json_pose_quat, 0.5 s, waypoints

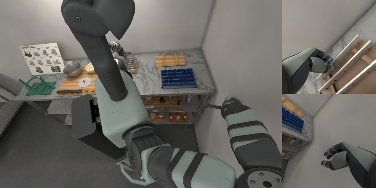R 482 -133 302, 14 8 -99, 85 49 17, 14, tips 13 26 105, 20 53 106, 5 52 106, -9 34 55. L 185 792 38, 0 0 -100, -27 -96 0, 0, tips 13 -34 105, 20 -47 105, 5 -46 106, -8 -34 53. Base. Camera 85 -301 862, 9 58 -81, 93 -34 -13
{"right": {"position": [0.482, -0.133, 0.302], "rotation": [0.042, 0.497, 0.863, 0.073], "gripper": 0.014, "thumb": [0.013, 0.026, 0.105], "index": [0.020, 0.053, 0.106], "middle": [0.005, 0.052, 0.106], "ring": [-0.009, 0.034, 0.055]}, "left": {"position": [0.185, 0.792, 0.038], "rotation": [0.002, -0.991, 0.134, 0.002], "gripper": 0.000, "thumb": [0.013, -0.034, 0.105], "index": [0.020, -0.047, 0.105], "middle": [0.005, -0.046, 0.106], "ring": [-0.008, -0.034, 0.053]}, "base": [0.000, 0.000, 0.000]}

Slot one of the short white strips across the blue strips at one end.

{"right": {"thumb": [0.012, 0.026, 0.105], "middle": [0.005, 0.052, 0.105]}, "left": {"position": [0.185, 0.791, 0.083], "thumb": [0.013, -0.038, 0.104], "index": [0.020, -0.045, 0.104], "middle": [0.005, -0.043, 0.104], "ring": [-0.008, -0.034, 0.052]}}
